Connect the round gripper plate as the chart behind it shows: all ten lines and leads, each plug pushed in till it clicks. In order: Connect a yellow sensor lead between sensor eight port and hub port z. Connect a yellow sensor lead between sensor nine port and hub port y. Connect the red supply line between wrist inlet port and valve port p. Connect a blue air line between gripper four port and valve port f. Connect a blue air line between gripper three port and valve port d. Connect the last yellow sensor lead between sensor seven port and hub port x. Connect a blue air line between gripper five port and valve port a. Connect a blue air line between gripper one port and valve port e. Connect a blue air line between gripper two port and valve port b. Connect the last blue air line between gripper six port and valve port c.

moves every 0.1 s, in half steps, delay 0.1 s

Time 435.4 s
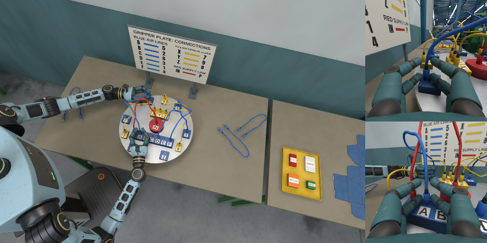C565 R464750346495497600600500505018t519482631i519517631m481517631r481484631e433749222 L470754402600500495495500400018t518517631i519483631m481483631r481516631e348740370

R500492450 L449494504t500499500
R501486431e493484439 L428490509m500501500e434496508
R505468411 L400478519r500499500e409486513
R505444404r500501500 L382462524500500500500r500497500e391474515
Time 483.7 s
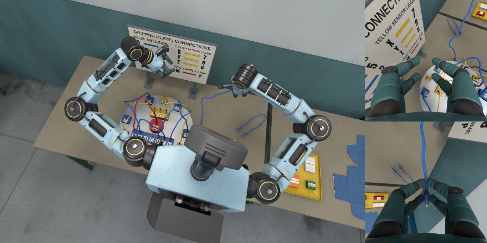C565 R578693380520590538482466592000t518492632i519509631m481512631r481490631e629662319 L499688400559576525530509405022t518519631i519481631m481480631r481519631e417683340

hold
R501498496
L502498497500500500500
hold
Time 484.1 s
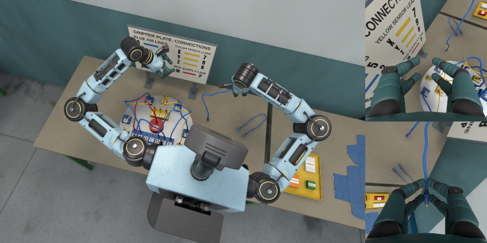C565 R578693380520590538482466592000t518492632i519509631m481512631r481490631e629662319 L499688400559576526530509405022t518519631i519481631m481480631r481519631e417683340

R504500498
R505500496
hold
R503500495
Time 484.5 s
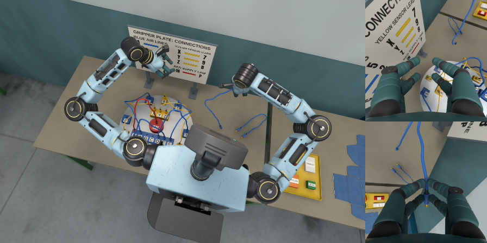C565 R579693380520590538482466592000t518492632i519509631m481512631r481490631e630662319 L499688400559576526530509405022t518519631i519481631m481480631r481519631e417683340

R502500497
hold
hold
hold
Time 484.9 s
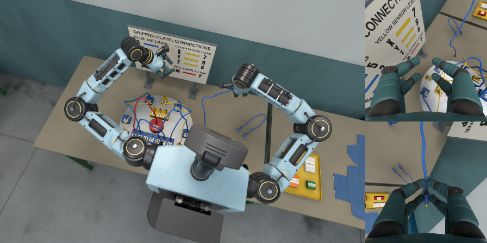C565 R579693380520590538482466592000t518492632i519509631m481512631r481490631e630662319 L499688400559576526530509405022t518519631i519481631m481480631r481519631e417683340

hold
hold
hold
hold
